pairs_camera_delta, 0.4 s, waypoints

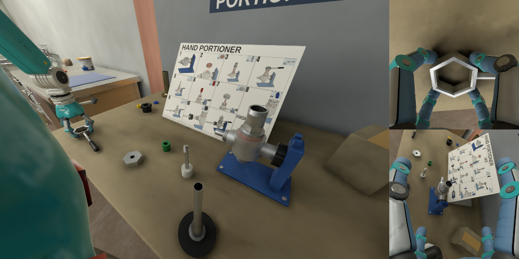R 238 -159 -66, -48 3 88, 87 -14 48, 126, tips 0 -73 123, 72 0 123, 0 72 123, -72 0 123. L -480 3 560, 0 82 57, 100 -4 5, 57, tips 0 35 123, 37 0 124, 0 -35 123, -35 0 123. Base. Head 44 35. Camera 1241, 0 -82 -58

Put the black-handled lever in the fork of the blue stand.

R: position x=+0 y=+0 z=+0 | L: position x=+0 y=+0 z=+0 grip=-21 thumb thumb_x=+0 thumb_y=-32 thumb_z=-14 index index_x=-44 index_y=+0 index_z=-23 middle middle_x=+0 middle_y=+43 middle_z=-23 ring ring_x=+43 ring_y=+0 ring_z=-23 | base forward=+0 left=+0 turn_left=+0.0
